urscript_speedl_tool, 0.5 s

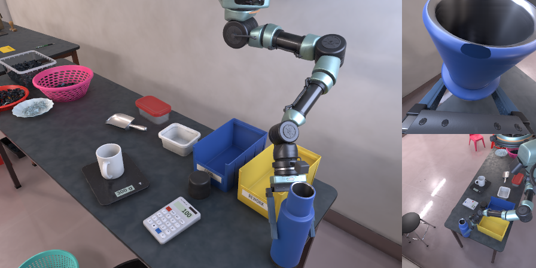R 226 618 473, 5 71 -70, -100 0 -8, 80. Camera 737, 0 57 82, 100 -1 0

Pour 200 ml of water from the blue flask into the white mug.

speedl(in_tool([0.000, 0.000, 0.002, 0.00, 0.00, 0.00]), a=5)
rq_move(128)
